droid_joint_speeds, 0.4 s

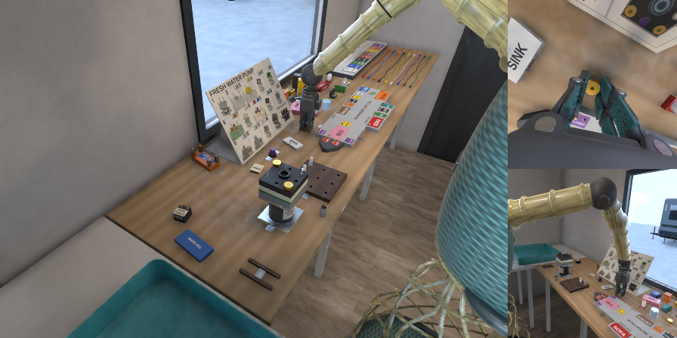R joints 115 35 22 90 -59 -42 13, 781 -388 27, -1 0 -100, 25 -97 0, 21. Torso joints 711. Base. Camera 193 676 744, 50 -60 -63, -77 -64 0

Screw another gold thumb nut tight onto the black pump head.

[0.18, 0.04, 0.00, 0.10, 0.00, -0.11, -0.11, 0.89, 0.001, 0.000, 0.000, 0.000]
